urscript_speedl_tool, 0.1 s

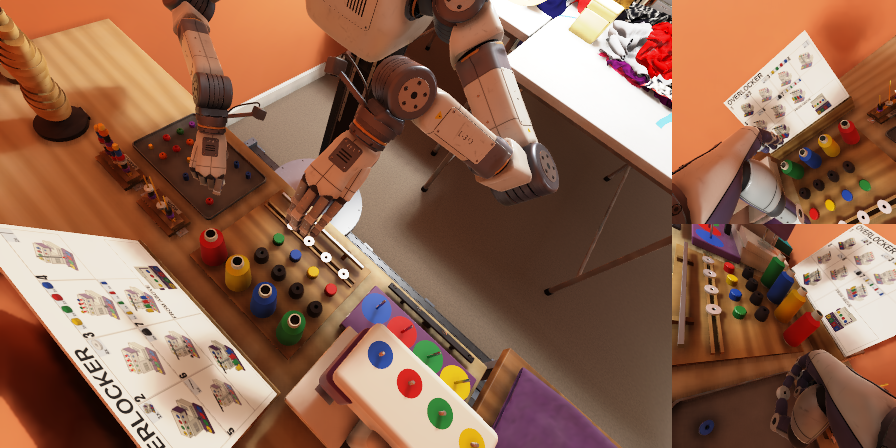R -131 737 509, 0 100 0, 4 0 -100, 7, tips 18 31 106, 18 62 108, 6 43 68, -10 41 61, -21 40 55. L 76 477 321, 0 100 0, 67 0 75, 96, tips 15 12 123, 21 -106 124, 4 -106 125, -13 -107 122, -28 -104 102. Base. Camera 1550, 19 85 50, 98 -22 0

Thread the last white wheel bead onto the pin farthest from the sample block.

speedl(in_tool([-0.097, 0.077, -0.185, -0.01, 0.00, 0.09]), a=5) # right
rq_move(243) # right
set_thumb([0.000, 0.000, 0.000]) # right
set_index([0.000, 0.000, 0.000]) # right
set_middle([0.000, 0.000, 0.000]) # right
set_ring([0.000, 0.000, 0.000]) # right
set_little([0.000, 0.000, 0.000]) # right
speedl(in_tool([0.000, 0.000, 0.000, 0.00, 0.00, 0.00]), a=5) # left
rq_move(0) # left
set_thumb([0.000, 0.000, 0.000]) # left
set_index([0.000, 0.000, 0.000]) # left
set_middle([0.000, 0.000, 0.000]) # left
set_ring([0.000, 0.000, 0.000]) # left
set_little([0.000, 0.000, 0.000]) # left
set_base([0.000, 0.000, 0.00])
